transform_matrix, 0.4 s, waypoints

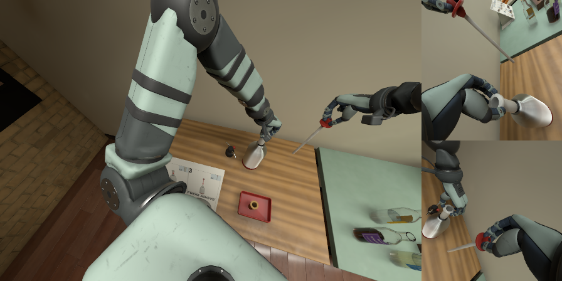R 563 -55 439, 0 0 -100, 65 76 0, 5, tips 12 29 105, 20 48 105, 5 47 105, -9 36 46. L 513 79 293, 0 0 -100, -87 48 1, 30, tips 12 -17 104, 18 -58 105, 3 -61 105, -11 -54 102. Base. Head 40 58. Camera 108 44 774, 41 34 -85, 64 -77 0
right matrix: -0.760 0.650 -0.002 0.563 0.650 0.760 0.002 -0.055 0.003 0.000 -1.000 0.439; gripper: 0.005; thumb: 0.012 0.029 0.105; index: 0.020 0.048 0.105; middle: 0.005 0.047 0.105; ring: -0.009 0.036 0.046
left matrix: -0.485 -0.875 -0.004 0.513 -0.875 0.485 0.004 0.079 -0.002 0.006 -1.000 0.293; gripper: 0.030; thumb: 0.012 -0.017 0.104; index: 0.018 -0.058 0.105; middle: 0.003 -0.061 0.105; ring: -0.011 -0.054 0.102
base: 0.000 0.000 0.000
head: 0.695 1.005

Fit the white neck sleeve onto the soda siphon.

right matrix: -0.760 0.650 -0.003 0.563 0.650 0.760 0.001 -0.055 0.003 -0.001 -1.000 0.439; gripper: 0.000; thumb: 0.014 0.043 0.100; index: 0.018 0.038 0.101; middle: 0.005 0.043 0.103; ring: -0.009 0.036 0.047
left matrix: -0.485 -0.875 -0.004 0.513 -0.875 0.485 0.004 0.076 -0.002 0.005 -1.000 0.283; gripper: 0.015; thumb: 0.012 -0.030 0.101; index: 0.017 -0.051 0.104; middle: 0.003 -0.055 0.103; ring: -0.011 -0.053 0.102
head: 0.692 1.004
